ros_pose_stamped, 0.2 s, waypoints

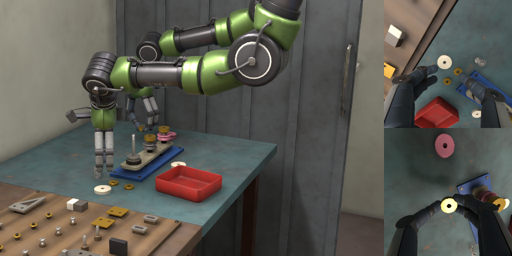R 649 -146 58, -16 5 -99, -95 28 17, 19, tips 0 -19 144, 12 17 144, -12 18 145. L 580 181 73, 1 0 -100, 52 -85 0, 39, tips 0 29 146, 12 -27 147, -12 -27 147. Base. Camera -99 1277 560, 37 -88 -30, -92 -39 2
right_pose: {position: {x: 0.6486, y: -0.1461, z: 0.0582}, orientation: {x: 0.598, y: -0.797, z: -0.069, w: 0.052}}
right_gripper: {position: 0.0189}
right_thumb: {thumb_x: 0.0000, thumb_y: -0.0186, thumb_z: 0.1436}
right_index: {index_x: 0.0115, index_y: 0.0171, index_z: 0.1444}
right_middle: {middle_x: -0.0115, middle_y: 0.0177, middle_z: 0.1449}
left_pose: {position: {x: 0.5798, y: 0.1807, z: 0.0731}, orientation: {x: 0.963, y: 0.270, z: 0.003, w: 0.001}}
left_gripper: {position: 0.0391}
left_thumb: {thumb_x: 0.0000, thumb_y: 0.0289, thumb_z: 0.1455}
left_index: {index_x: 0.0115, index_y: -0.0273, index_z: 0.1466}
left_middle: {middle_x: -0.0115, middle_y: -0.0274, middle_z: 0.1465}
base: {forward: 0.0000, left: 0.0000, turn_left: 0.000}

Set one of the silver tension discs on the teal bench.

right_pose: {position: {x: 0.6486, y: -0.1466, z: 0.0582}, orientation: {x: 0.598, y: -0.797, z: -0.069, w: 0.051}}
right_gripper: {position: 0.0040}
right_thumb: {thumb_x: 0.0000, thumb_y: 0.0083, thumb_z: 0.1306}
right_index: {index_x: 0.0115, index_y: -0.0039, index_z: 0.1344}
right_middle: {middle_x: -0.0115, middle_y: -0.0062, middle_z: 0.1331}
left_pose: {position: {x: 0.5762, y: 0.1395, z: 0.1203}, orientation: {x: 0.963, y: 0.271, z: -0.002, w: 0.000}}
left_gripper: {position: 0.0312}
left_thumb: {thumb_x: 0.0000, thumb_y: 0.0256, thumb_z: 0.1455}
left_index: {index_x: 0.0115, index_y: -0.0241, index_z: 0.1466}
left_middle: {middle_x: -0.0115, middle_y: -0.0241, middle_z: 0.1465}
base: {forward: -0.0007, left: 0.0005, turn_left: 0.000}
